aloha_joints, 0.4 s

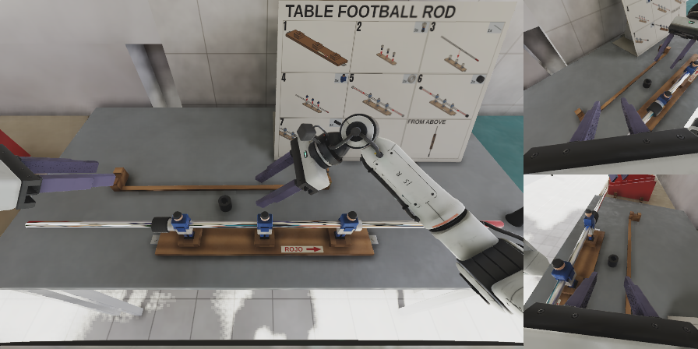R joints 37 24 -40 93 -103 78 -51, 463 -1 882, -3 70 -71, 100 4 0, 64. L joints -19 57 30 128 -100 70 -15, 432 332 988, 58 -40 -71, -57 -82 0, 48. Torso joints 389. Base. Head 0 52. Camera 145 0 1351, 62 0 -79, 0 -100 0
[-0.335, 1.002, 0.526, 2.225, -1.741, 1.228, -0.268, 0.38, 0.652, 0.426, -0.702, 1.624, -1.797, 1.368, -0.892, 0.50, 0.389, 0.000, 0.000, 0.000, 0.000, 0.907]

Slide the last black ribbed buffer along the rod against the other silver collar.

[-0.335, 1.002, 0.528, 2.227, -1.739, 1.229, -0.267, 0.38, 0.763, 0.210, -0.788, 1.325, -1.792, 1.404, -1.107, 0.50, 0.388, 0.000, 0.000, 0.000, -0.002, 0.906]
